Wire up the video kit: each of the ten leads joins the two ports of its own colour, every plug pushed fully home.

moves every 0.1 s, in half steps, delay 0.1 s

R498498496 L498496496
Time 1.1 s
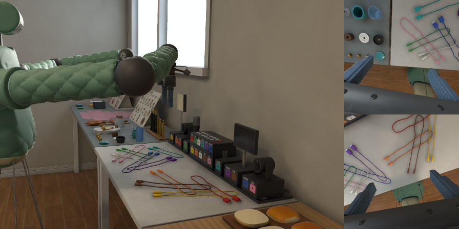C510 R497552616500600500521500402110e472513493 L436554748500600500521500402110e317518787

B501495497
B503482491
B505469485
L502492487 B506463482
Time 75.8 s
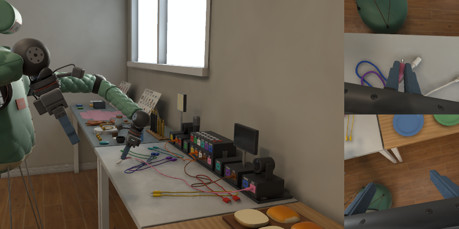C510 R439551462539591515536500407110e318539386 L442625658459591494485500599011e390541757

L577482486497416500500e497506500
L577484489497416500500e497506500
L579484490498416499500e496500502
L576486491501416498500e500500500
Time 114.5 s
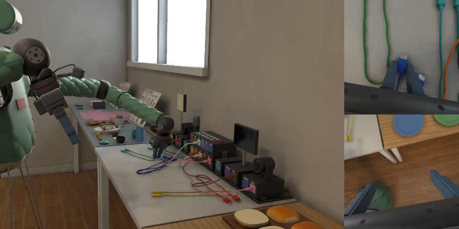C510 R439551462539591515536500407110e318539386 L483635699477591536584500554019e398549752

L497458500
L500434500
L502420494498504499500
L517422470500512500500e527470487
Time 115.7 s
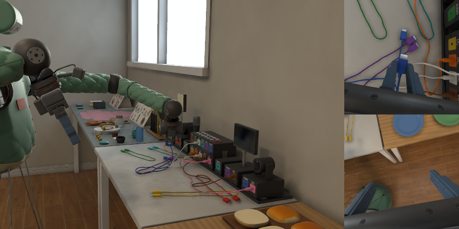C510 R439551462539591515536500407110e318540386 L502609667495591542599499513019e420538736

L556480402500540500500e564494428
L556484405498540499500e563494427
Re511500498 L557484401498540499500e561490426
L556488402501538498500e556494422
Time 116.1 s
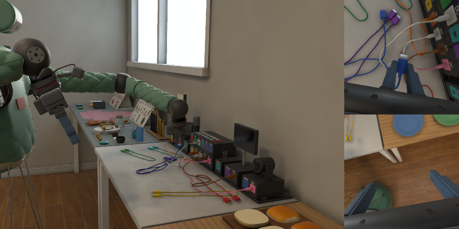C510 R439551462539591515536500407110e318539386 L514605646507591541599500483019e433536722

L557484401500540497500e554496418
L556494402498540499500e550502420
Re510496497 L556494405498540499500e546498420
L556498402500540500500e545506414
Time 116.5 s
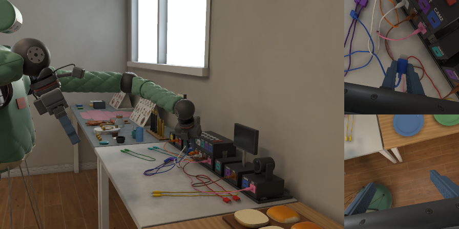C510 R439551462539591515536500407110e318539386 L527603625519590538590500456019e444534706

Re507488497 L558492399500540497500e540500413
L554502401500540497500e539510412
Re512508497 L556502402500540497500e534510416
L557500401498540499500e533508410
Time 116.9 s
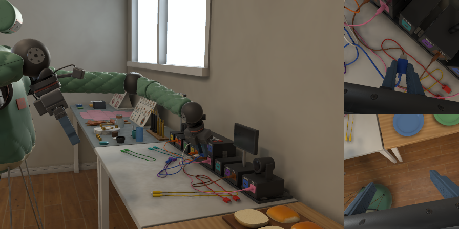C510 R439551462539591515536500407110e318539386 L539604604529590531573500432019e452534690

L557504401498540499500e531514406
L556502402498540499500e528514407
Re507496497 L554508405498538499500e522518408
L546530430500530497500
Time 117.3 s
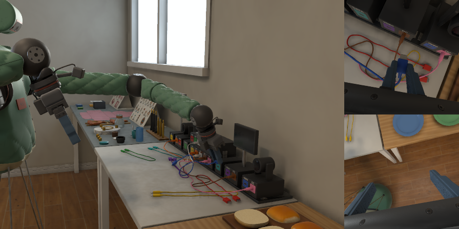C510 R439551462539591515535500407110e319540386 L550605585536590523553500415019e458534672

L541546453500520497500
L531572485498510499500
L522568504e504548461
L519556511e502538467
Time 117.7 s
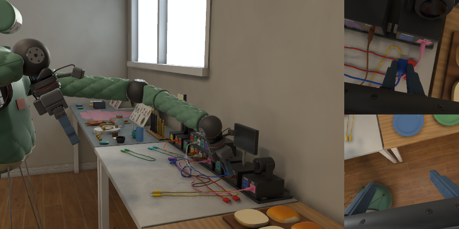C510 R439551462539591515536500407110e318539386 L561615571541590515536499407019e460542660

L516536509e501526471
L510518507e502520477
hold
hold
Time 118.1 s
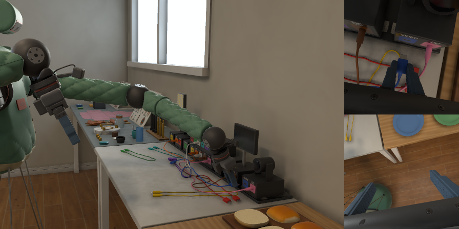C510 R439551462539591515536500407110e318540386 L565624572541590514536499407019e460546657

hold
hold
hold
L510498507502502501500
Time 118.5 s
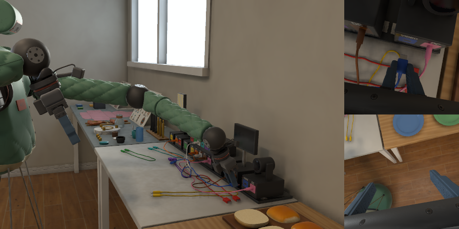C510 R439551462539591515536500407110e319540386 L565624572541590514536499407019e460546657

L525500510
L532500513502502501500
L531500512
L523498512
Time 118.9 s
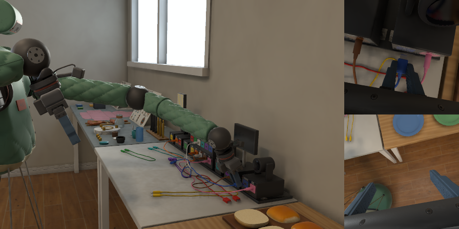C510 R439551462539591515536500407110e319540386 L570625574540591515534500406019e460547654

L519496511
L516498512
L517498510
L516498509
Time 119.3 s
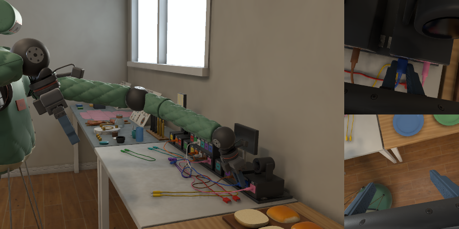C510 R439551462540591515535500407110e319540386 L574625575539591515534500406019e460548652

hold
hold
L511498508
L513498509
hold
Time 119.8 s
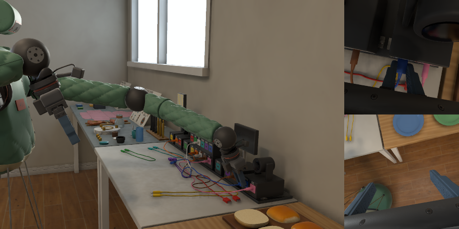C510 R439551462539591515536500407110e319540386 L574625576539591515535501406019e460549651

hold
L507498507
L502498504
L498498503
L496498502
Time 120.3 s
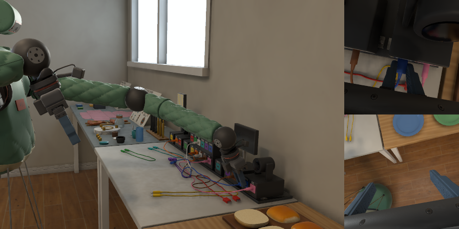C510 R439551462539591515536500407110e319540386 L574625576539591515535501406019e460549651

Le500502483
hold
hold
hold
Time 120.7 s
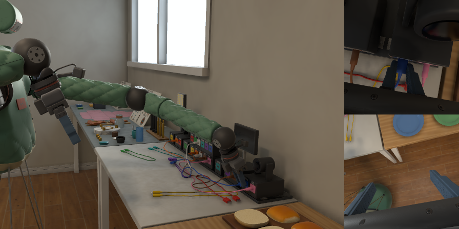C510 R439551462539591515536500407110e318539386 L574625576540590515534500406019e460548652

L496498502500500500511
hold
hold
hold
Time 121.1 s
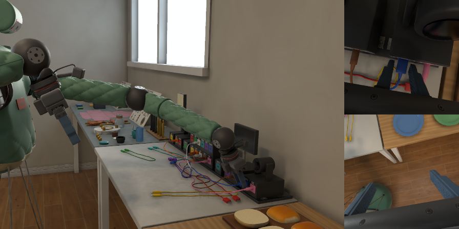C510 R439551462539591515536500407110e318539386 L574625576540590515534500406030e460548652

L496492502
L491478499
L487460498
L479438495
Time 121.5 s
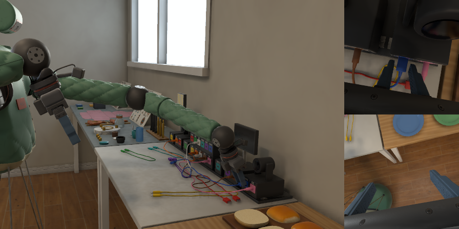C510 R439551462539591515536500407110e318539386 L573623575540590515534500406030e460547653

L470426498500496500500e503462510
Re511498498 L458426521500486500500
L445438549500472500500
L441462578500460500500
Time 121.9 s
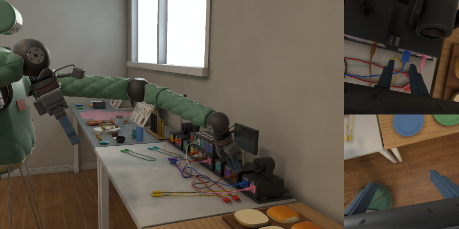C510 R439551462539591515536500407110e318540386 L566609578540590518541500409030e460539659

L438482593500452500500
L439490599499448502500e485496558
L436490599499448502500
L435492601499448502500
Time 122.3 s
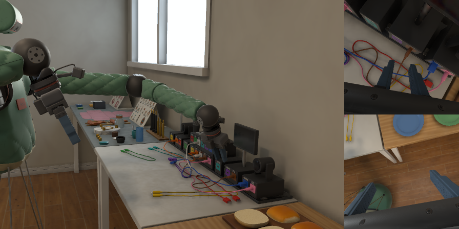C510 R439551462539591515536500407110e318539386 L553605596532590529569500428030e457535675

L433498602500446503500e479510559
Re511504498 L435500604502446501500e478506561
L436502602500446500500e471514563
L435504601500448500500e469516564
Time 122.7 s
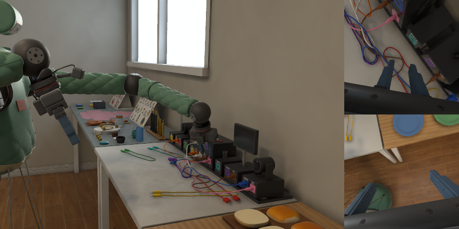C510 R439551462540591515536500407110e318540386 L540604617519590539591500458030e451535691

L432514604500446503503e468520561
L436512599499448502500e468518558
L437514600500448500500
L437520598500450500500
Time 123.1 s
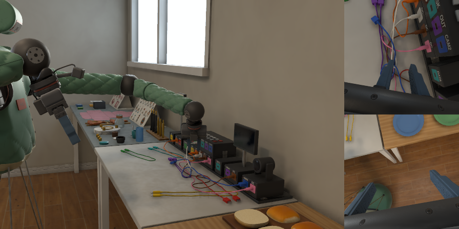C510 R439551462539591515536500407110e318540386 L527607638503591542600499495033e443537706

L438522596499450502500e458524558
L436524599499448502500
L438524596500450500500
L443534585502456501500
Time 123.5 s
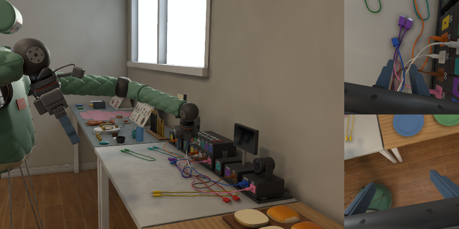C510 R439551462539591515536500407110e318539386 L514612658487591540595500531033e432542722

L454538573500462500500e463526537
L471542543500478500500e480524518
L487538518500490500500e498518499
L497524500e508514489
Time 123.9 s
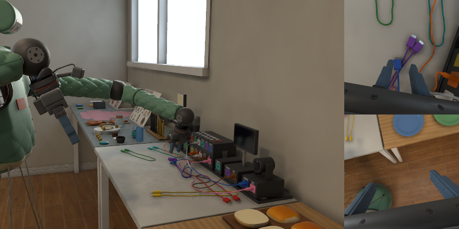C510 R439551462539591515536500407110e318539386 L506621671479591536586500552033e423547731

hold
L499498502500502500500
L497496500
L497498500497500498500
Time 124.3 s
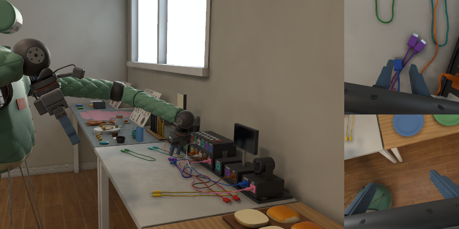C510 R439551462539591515536500407110e318539386 L506623671478591536586500552033e423548731

L497504500485492489500
L496512499473484483497
L494514501471484482500
L496512499479488485500
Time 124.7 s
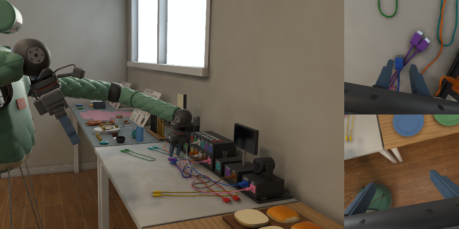C510 R439551462539591515536500407110e318539386 L506625670484596523582500558031e419551735

L497510498485490487500
L497512498487490488500
L498510499485492489500
L498510496484492488500e473546510
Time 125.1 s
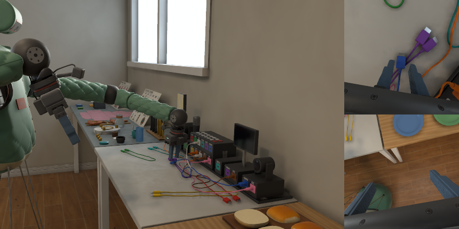C510 R439551462539591515536500407110e318539386 L506627670492599511577499564030e412554740

L497510498485492489500e465582504
L496516502490494490500e465592497
L498524503495496494500e481564492
L499520502
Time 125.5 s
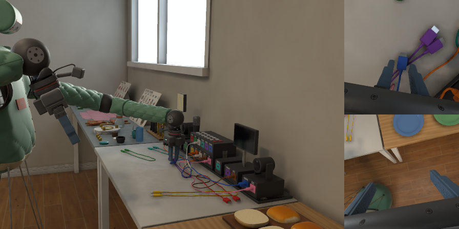C510 R439551462539591515536500407110e318539386 L506631669498600502574500567030e405568742

L498508499500500500470
L497498500
hold
hold
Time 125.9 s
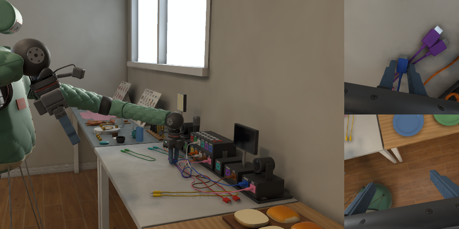C510 R439551462539591515536500407110e318539386 L506633669498600502574500568019e404571741

hold
hold
L499478502
L499456502
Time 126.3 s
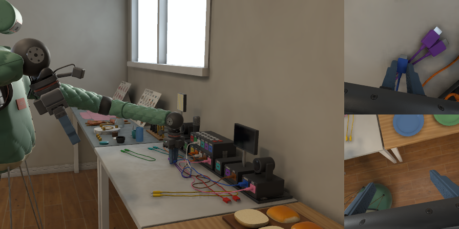C510 R439551462539591515536500407110e318539386 L506633669498600502574500568019e404571742

L499430502
L498414499500504500500e510488497
L507406490505522504500
L517416480510544507500
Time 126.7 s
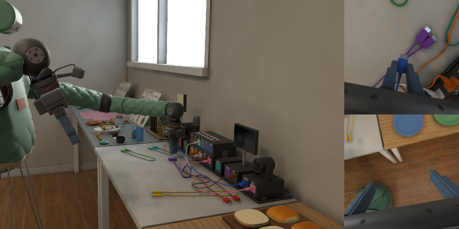C510 R439551462539591515536500407110e318539386 L506618669499600502576500566019e404568742

L529438469516564509500
L533458465520578507500
L534472460522584504500e562462456
L534476463522584501500e554460460
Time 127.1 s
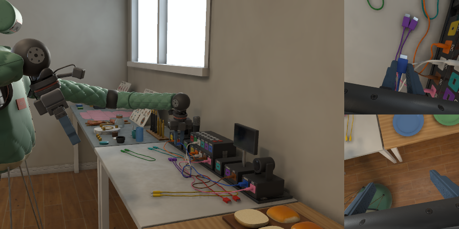C510 R439551462539591515536500407110e318539386 L512606662497599516597499522019e415561736

L533478465521582498500e546464464
L534482463521582495500e536470471
L535486461521584491500e525476479
L538488461519584487500e518478486
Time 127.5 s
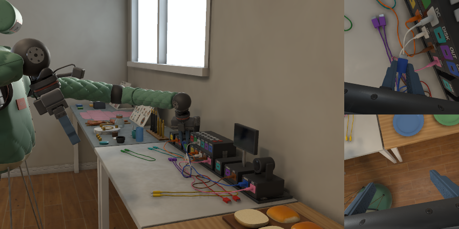C510 R439551462539591515536500407110e318539386 L520603654513595529593499463019e424553729

L537492463516582485500e508480496
L537498465513580485500e502488501
L542510469510574483500e499498502
L546522477506562485500
